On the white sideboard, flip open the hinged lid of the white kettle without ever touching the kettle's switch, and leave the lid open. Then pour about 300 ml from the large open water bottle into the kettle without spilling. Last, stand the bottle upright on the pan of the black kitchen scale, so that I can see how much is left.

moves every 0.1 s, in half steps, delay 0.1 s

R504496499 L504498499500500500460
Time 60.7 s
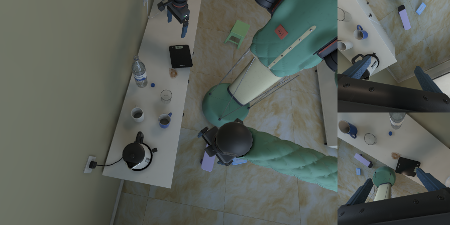C571 R516663419500600500443500582110e529627543 L546658268500600500557500418110e669619242

L494504502498498501460
L477514506497496503460
R503498501 L454526509493494504460
L439536512489490506474
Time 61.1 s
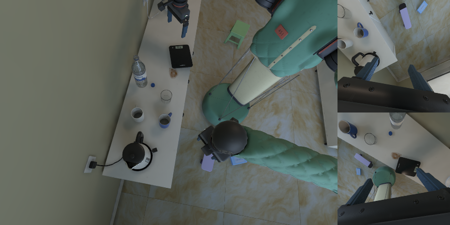C571 R516662419500600500443500582110e529627543 L543660268499600499558499419076e667619242

L421544516485486507500
L406548516483482512500
L396550518478480516500
L396550516476478516500
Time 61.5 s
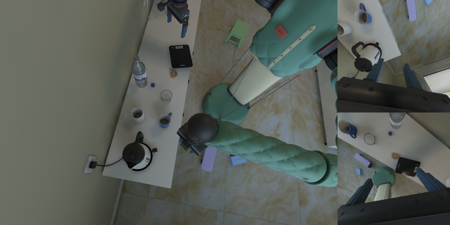C571 R515663419500600500443500582110e529627544 L522671272494599486568494427050e652622248

L394548516477476518500
L391546515475476521500
R506496498 L391542515476478523500
L389540516478480522500
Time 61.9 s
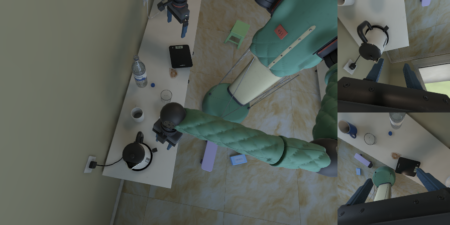C571 R515663419500600500443500582110e529627543 L498682275486593467581492442050e632625259

L392544511480482522500
L396548505482484521500
R504496499 L414552495485486520500
L436552485490490514500
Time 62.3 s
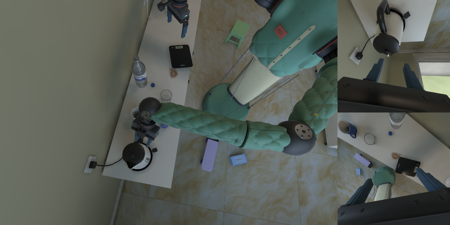C571 R515663419500600500443500582110e529627543 L474693277478585452589497454050e613631275

L459546478492494509500
L480538479
L495520485
hold
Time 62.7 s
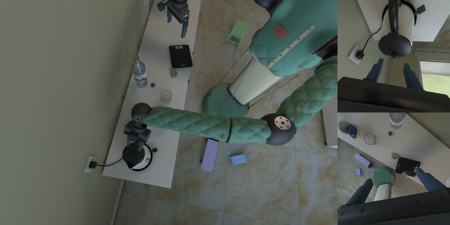C571 R516663419500600500443500582110e529627543 L466703273476582448591499458050e605638284

L504498499
L502496499501500502500
hold
hold
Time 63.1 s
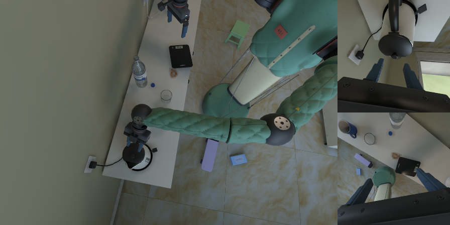C571 R516663419500600500443500582110e529627543 L465704273475582448590500457050e604639284

hold
R504496499 L506496500
L508494499
L508492497
hold
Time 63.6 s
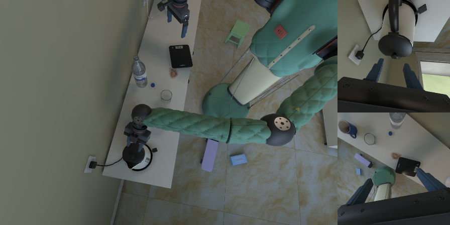C571 R516663419500600500443500582110e529627543 L465704273475582448590500457050e605639284

hold
L504500499
L501508491
L497518484
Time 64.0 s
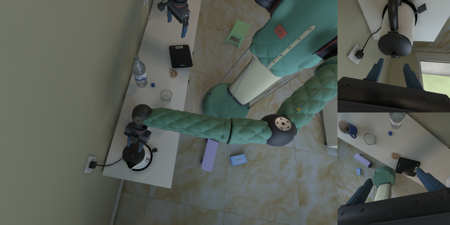C571 R516663419500600500443500582110e529627543 L466703272475582448590500457050e605638283

L494530477
L492538471
L490542470
L491540472
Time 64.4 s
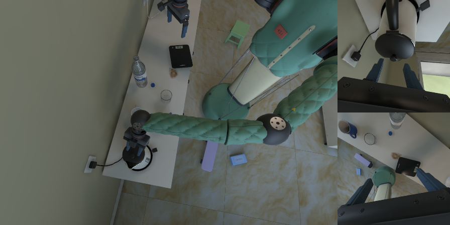C571 R516663419500600500443500582110e529627543 L464710267476582448591500458050e603643285

L494530477
L499520484
L502508493
hold
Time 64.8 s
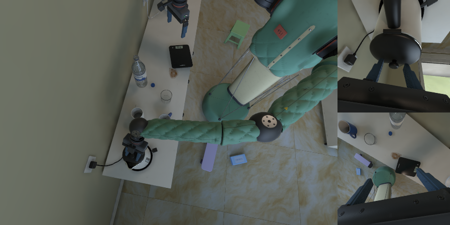C571 R515663419500600500443500582110e529627543 L461718263476582448591500457050e601648288

hold
L504496499500500500469
hold
hold
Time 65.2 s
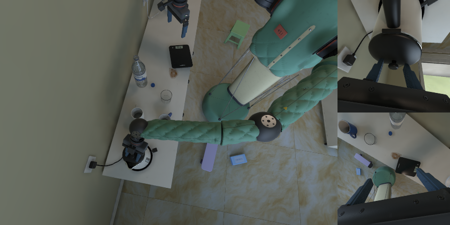C571 R516663419500600500443500582110e529627543 L461719262476582448590500457050e601648289

hold
L504498501
hold
L504496501
L505488503496500499500
L504478507491500497500
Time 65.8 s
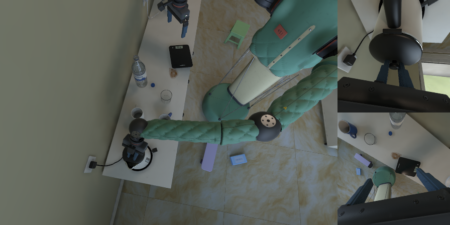C571 R516663419500600500443500582110e529627543 L461719262476582448590500457023e601648289

L506466513485498494500
L508462516483498493500
L508462523483496493500
L509462528480494492500
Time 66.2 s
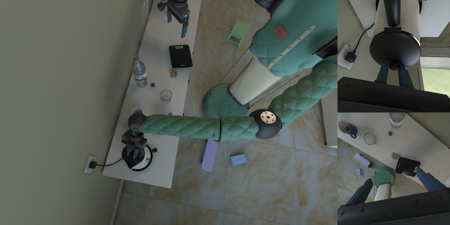C571 R516663419500600500443500582110e529627543 L462713264479577440591492459023e599645291

L511466534478494492500
L511470539479492494500
L511476540481490494500
L511482540482490496500
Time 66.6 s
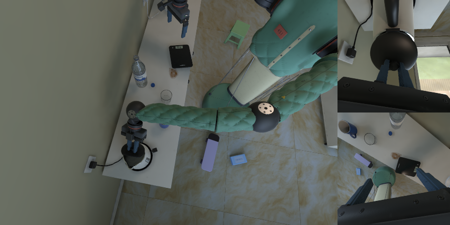C571 R516663419500600500443500582110e529627543 L463706271487567427592481466023e595640297

L511490539482490497500
L511494534485492499500
L509498528489494499500
L508500518494494500500
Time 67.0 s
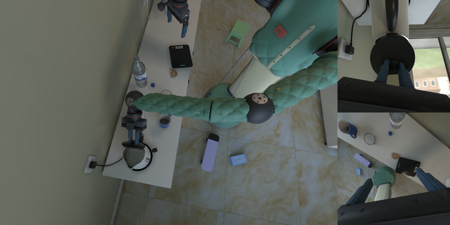C571 R516663419500600500443500582110e528627543 L465704278493558419593475475023e591639304

L506500511
L503500503500500500500
hold
hold
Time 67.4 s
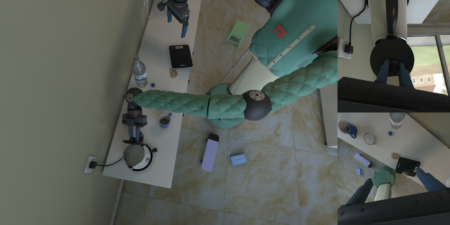C571 R516663419500600500443500582110e528627543 L465704281496554416594474479023e589639307

L504500501500500500540
L504500501500500500540
L504500499502502499540
L504498499503502501540
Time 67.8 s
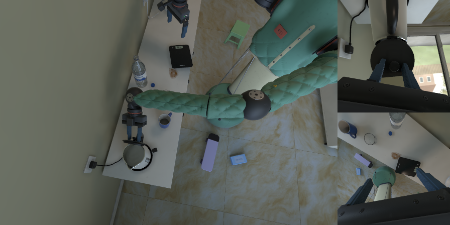C571 R515663419500600500443500582110e528627543 L465704282496554416594474479052e589640308

L506496498501500502540
L506496500500500500535
hold
hold
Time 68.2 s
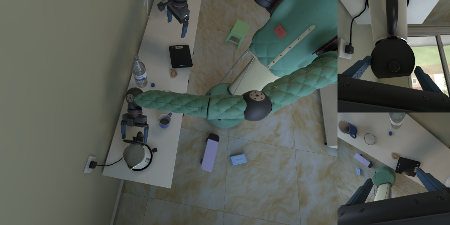C571 R516663419500600500443500582110e528627543 L465704282496554416594474478110e590639307

hold
L504496501
L503494503
L506484519
L507474540501500502500
L509470565504500507500
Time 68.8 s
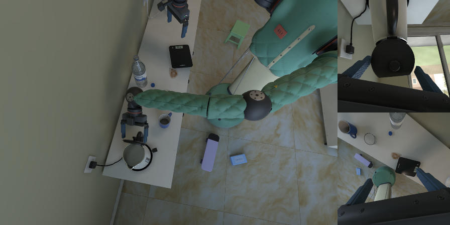C571 R515663419500600500443500582110e528627543 L465703283496554416594474478110e590639307

L513476582511500513500
L515496590525500525500
L515514588538500538500
L514526580546500542500
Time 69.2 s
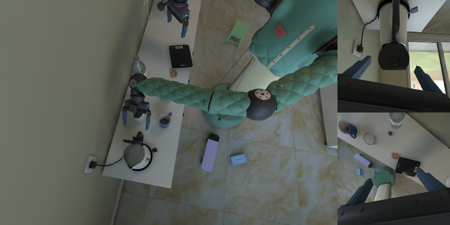C571 R516663419500600500443500582110e528627543 L467699300489561422596486476110e591634304

L514532573547498541500
L513536570551496538500
L510534568552496535500
L511534566555496532500
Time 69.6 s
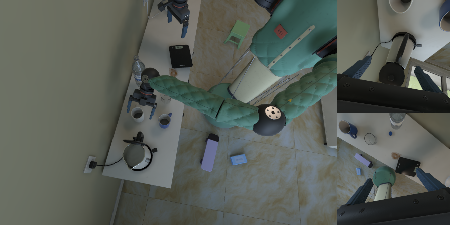C571 R516663419500600500443500582110e528627543 L469706317468578446595524479110e599640291

L513530563556494530500
L512530561558494527500
L512530561558494523500
L514528561559494520500
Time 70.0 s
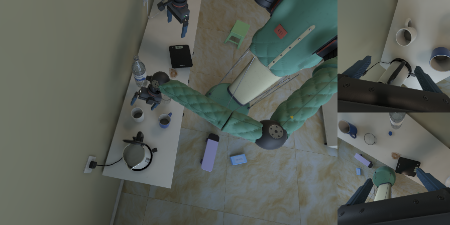C571 R516663419500600500443500582110e528627543 L471713332451585478587550499110e608654281

L514526561561494518500
L515526563563494513500
L515526565565496510500
L515526563561498507500
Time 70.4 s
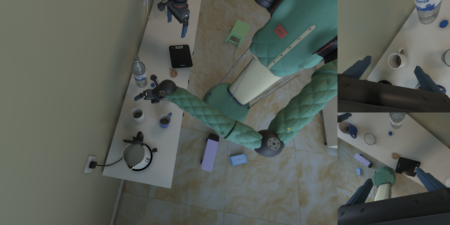C571 R516663419500600500443500582110e529627543 L474719346441580513580554528110e617673276

L517528564563498504500
L516526566564500502500
L515528569565502497500
L511534572563504494500
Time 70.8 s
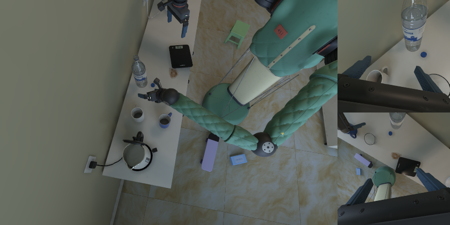C571 R516663419500600500443500582110e529627543 L476725359439564546578538550110e624693278

L507536571561504492500
L501540565554506492500
L496538558544506494500
L492534545526504496500
